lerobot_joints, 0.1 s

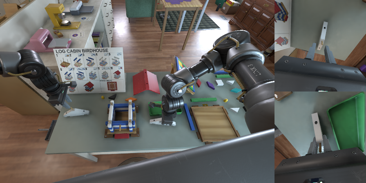R joints 84 29 -125 126 -61 -25 -70, 350 -218 44, 0 0 -100, 95 -31 0, 17. L joints 100 34 -127 99 -58 4 -121, 525 289 123, 0 -1 -100, -100 8 0, 30. Torso joints 786. Base. Head -12 54. Camera 122 -15 692, 58 -12 -81, -21 -98 0
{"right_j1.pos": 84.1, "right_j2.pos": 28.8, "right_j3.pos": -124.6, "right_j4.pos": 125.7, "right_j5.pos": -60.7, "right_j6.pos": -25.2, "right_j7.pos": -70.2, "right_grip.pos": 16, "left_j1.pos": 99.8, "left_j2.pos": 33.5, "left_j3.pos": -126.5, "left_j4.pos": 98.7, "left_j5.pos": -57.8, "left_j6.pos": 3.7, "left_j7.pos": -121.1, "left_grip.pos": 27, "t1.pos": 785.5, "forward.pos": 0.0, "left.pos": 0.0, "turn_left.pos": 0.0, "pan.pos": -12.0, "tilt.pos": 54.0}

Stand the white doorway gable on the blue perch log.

{"right_j1.pos": 85.3, "right_j2.pos": 28.8, "right_j3.pos": -124.3, "right_j4.pos": 126.9, "right_j5.pos": -61.4, "right_j6.pos": -24.4, "right_j7.pos": -69.0, "right_grip.pos": 8, "left_j1.pos": 99.8, "left_j2.pos": 33.5, "left_j3.pos": -126.5, "left_j4.pos": 98.7, "left_j5.pos": -57.8, "left_j6.pos": 3.7, "left_j7.pos": -121.1, "left_grip.pos": 27, "t1.pos": 785.7, "forward.pos": 0.0, "left.pos": 0.0, "turn_left.pos": 0.0, "pan.pos": -12.0, "tilt.pos": 54.0}
